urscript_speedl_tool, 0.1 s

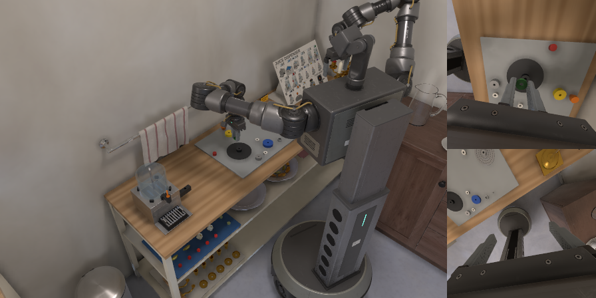R 506 917 1581, 0 100 0, 90 0 44, 110. L 18 1206 1448, 0 100 0, -56 0 83, 23. Base. Camera 2094, -2 66 75, 100 4 0

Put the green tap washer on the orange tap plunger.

speedl(in_tool([0.000, 0.000, 0.000, 0.00, 0.00, 0.00]), a=5) # right
rq_move(0) # right
speedl(in_tool([0.000, 0.000, 0.000, 0.00, 0.00, 0.00]), a=5) # left
rq_move(214) # left
set_base([0.000, 0.000, 0.31])
